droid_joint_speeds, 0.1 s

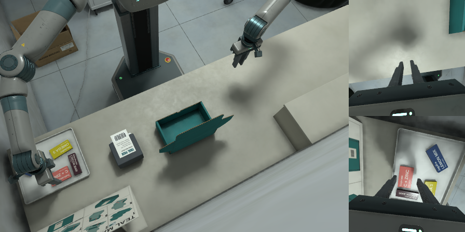R joints 71 61 -83 53 89 -77 78, 616 -684 907, 0 0 -100, -100 -6 0, 72. L joints 90 56 -101 122 85 -81 67, 501 283 997, 0 0 -100, 0 -100 0, 24. Torso joints 801. Base. Camera 982 -347 2084, -31 20 -93, 43 90 5

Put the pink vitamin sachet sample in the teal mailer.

[-0.18, -0.12, 0.00, -0.17, 0.02, 0.18, -0.05, 0.44, 0.00, 0.00, 0.00, 0.00, 0.00, 0.00, 0.00, 0.81, -0.001, 0.000, 0.000, 0.00]
